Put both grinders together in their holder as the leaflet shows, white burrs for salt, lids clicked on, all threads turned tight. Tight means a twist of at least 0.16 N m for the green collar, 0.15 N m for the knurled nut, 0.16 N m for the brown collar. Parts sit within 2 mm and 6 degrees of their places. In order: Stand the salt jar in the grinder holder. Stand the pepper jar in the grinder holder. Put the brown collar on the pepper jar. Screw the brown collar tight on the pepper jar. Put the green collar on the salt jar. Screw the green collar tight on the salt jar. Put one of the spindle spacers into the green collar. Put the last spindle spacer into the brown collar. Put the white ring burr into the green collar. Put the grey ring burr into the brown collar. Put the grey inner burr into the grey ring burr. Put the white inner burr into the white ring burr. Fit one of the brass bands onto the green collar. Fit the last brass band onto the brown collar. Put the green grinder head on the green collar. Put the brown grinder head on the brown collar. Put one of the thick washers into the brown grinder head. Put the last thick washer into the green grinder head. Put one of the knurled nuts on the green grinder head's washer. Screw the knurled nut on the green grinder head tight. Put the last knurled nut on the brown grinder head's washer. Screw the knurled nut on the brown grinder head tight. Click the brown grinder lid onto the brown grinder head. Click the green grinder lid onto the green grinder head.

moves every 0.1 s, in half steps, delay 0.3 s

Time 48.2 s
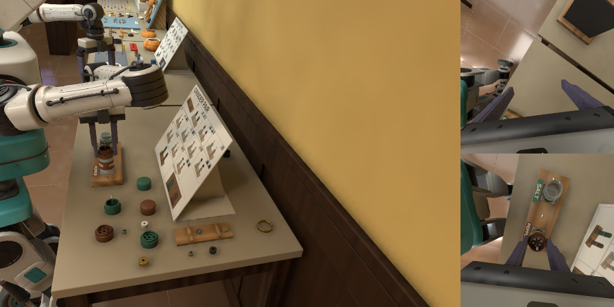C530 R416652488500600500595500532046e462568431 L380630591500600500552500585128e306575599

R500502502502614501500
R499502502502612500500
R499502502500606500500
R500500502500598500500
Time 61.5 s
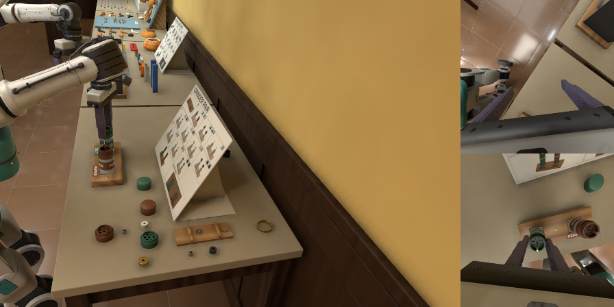C530 R407651519500600500481500402046e434563452 L364630579500600500552500585128e290575587

R502502500500518500500
hold
hold
hold
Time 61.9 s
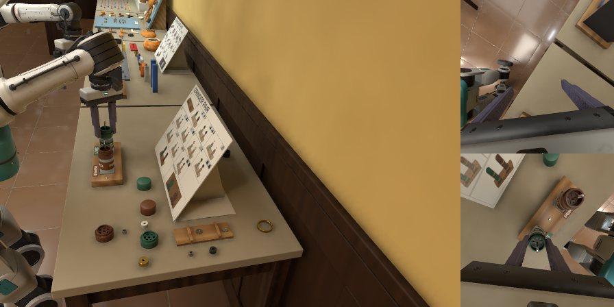C530 R407651519500600500429500429046e432560453 L364630579500600500552500585128e290575587

hold
hold
R500500500500462500500
R500500500500420500500
R500500500498400500500
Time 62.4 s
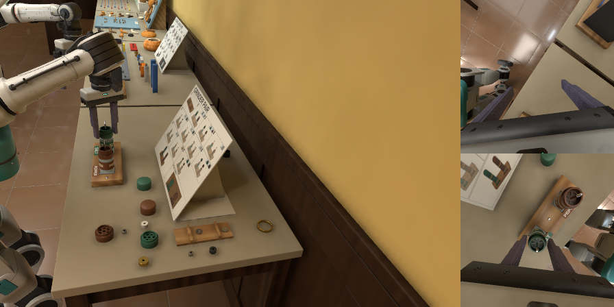C530 R407652519500600500428500430056e432560453 L364630579500600500552500585128e290575587

R500500502500390500500
R500500500500386500500
R500500498500386500500e506512499
R500500500500386500500
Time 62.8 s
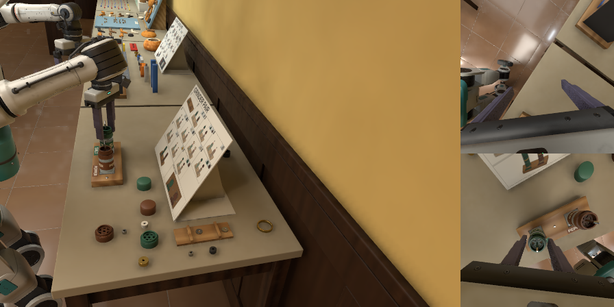C530 R407652519500600500481500402056e434563452 L364630579500600500552500585128e290575587

R500500500500386500500
R500500500500386500500
R500500500502386500500
R500500500500386500500
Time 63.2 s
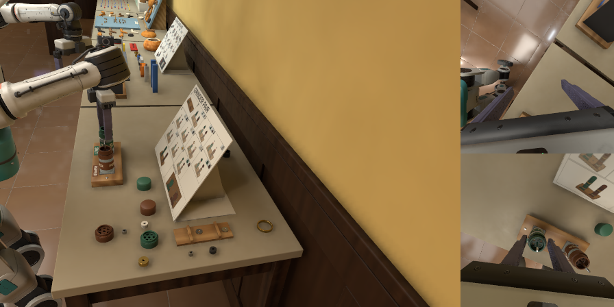C530 R407651519500600500564500423056e435567452 L364630579500600500552500585128e290575587

R500498500500386500500
R500500502500386500500
R500500500500386500500
R500500500500386500500e502508500
